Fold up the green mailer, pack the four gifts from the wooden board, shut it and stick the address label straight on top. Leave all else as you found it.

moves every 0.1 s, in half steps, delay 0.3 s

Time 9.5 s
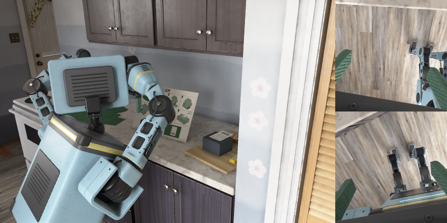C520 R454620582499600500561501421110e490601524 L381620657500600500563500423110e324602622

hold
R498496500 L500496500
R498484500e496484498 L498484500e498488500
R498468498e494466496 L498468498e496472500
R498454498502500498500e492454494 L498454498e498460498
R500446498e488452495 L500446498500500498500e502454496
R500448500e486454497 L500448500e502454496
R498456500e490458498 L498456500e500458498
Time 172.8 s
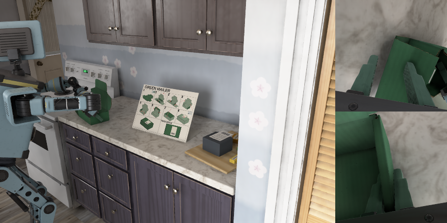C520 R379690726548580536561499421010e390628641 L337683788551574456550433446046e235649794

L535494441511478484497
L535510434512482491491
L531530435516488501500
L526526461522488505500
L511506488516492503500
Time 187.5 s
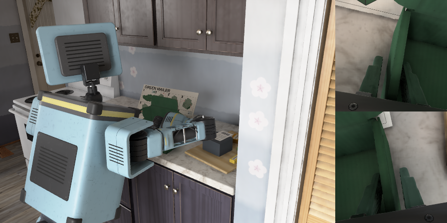C520 R504689619537579549580499440026e535628538 L460690652536579550580501441026e365652642

R497438486485494511500 L482450493486494507500
R491410470477498521500 L475424483479496513500
R486410449473504527503 L467418471471496517503
R493416428479518531500 L456418462465488512500
R504430410488534534500 L444424455464476504500e486458509
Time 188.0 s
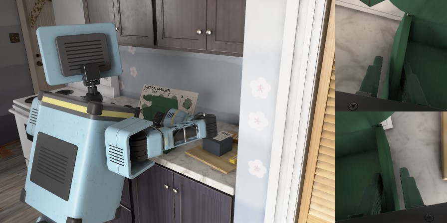C520 R504683618533583545581499442026e536624536 L458684652533582547582500443026e365649643

R510440400496544534500 L434432453464462494500e458446510
R515446395500548534500 L426438451464452488500e438444507
R517448393502550534500 L422442450465448486500e430464501
R517446393502552534500 L422442450467448486500
R517446393500552534500e517488379 L422442450467448486500
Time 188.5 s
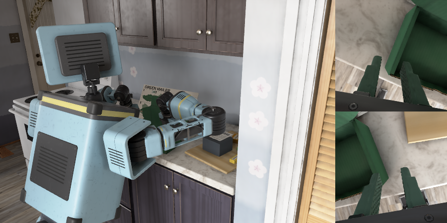C520 R503662598514595528566513426029e543614522 L445663642522594525591489460029e362636646

R514450401501548532500e507488382 L430446455467452486500
R509468438501530520500 L455466472478470491500
L484490489
R502502500
hold
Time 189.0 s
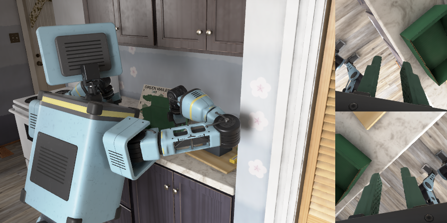C520 R507647569497596529519529406029e549612490 L425647629528596507595471512029e342629644

hold
hold
L498498498
R498498498 L498498498
L496498498
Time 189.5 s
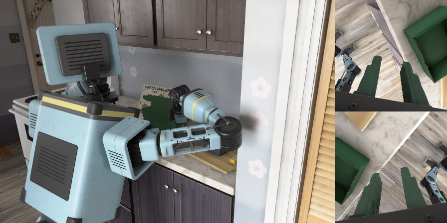C520 R507646566495596529514529405029e549612487 L423646628529596505594471517029e340628644

L498498498
R500500498
L500500500
hold
R503488484500490496500 L476500505500498500500
